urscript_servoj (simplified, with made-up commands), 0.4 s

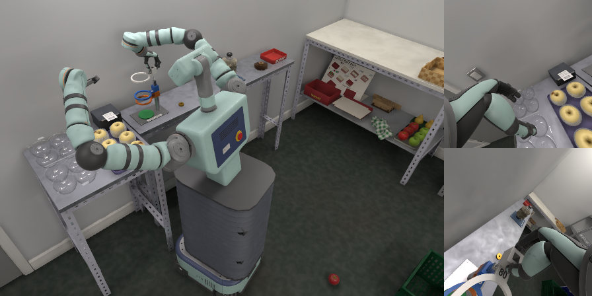R joints 135 40 -118 64 -125 148 -99, 561 -200 1115, 1 -1 -100, -30 -96 0, 23, tips 10 19 104, 17 55 105, 5 56 105. L joints -41 121 87 100 133 -92 68, 468 305 1201, 0 -17 -99, -100 -1 0, 58, tips 12 -4 104, 18 -75 105, 3 -75 106. Torso joints 195. Base. Camera -575 878 1947, 40 -62 -67, -83 -56 1
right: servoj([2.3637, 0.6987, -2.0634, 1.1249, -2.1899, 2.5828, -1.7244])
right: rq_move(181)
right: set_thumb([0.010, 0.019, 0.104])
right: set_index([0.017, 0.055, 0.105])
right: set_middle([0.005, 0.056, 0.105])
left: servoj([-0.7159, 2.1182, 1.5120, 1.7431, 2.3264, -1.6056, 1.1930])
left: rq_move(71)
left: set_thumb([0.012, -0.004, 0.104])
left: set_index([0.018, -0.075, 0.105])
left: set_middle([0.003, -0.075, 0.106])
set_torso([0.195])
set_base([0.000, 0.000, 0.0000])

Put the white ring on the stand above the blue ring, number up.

right: servoj([2.2838, 0.7198, -2.0015, 1.1791, -2.1871, 2.5366, -1.5904])
right: rq_move(230)
right: set_thumb([0.019, 0.062, 0.081])
right: set_index([0.017, 0.027, 0.091])
right: set_middle([0.005, 0.040, 0.098])
left: servoj([-0.7151, 2.1173, 1.5124, 1.7446, 2.3267, -1.6066, 1.1940])
left: set_thumb([0.013, -0.004, 0.104])
left: set_index([0.018, -0.074, 0.105])
left: set_middle([0.003, -0.074, 0.105])
set_base([0.000, 0.000, -0.0002])
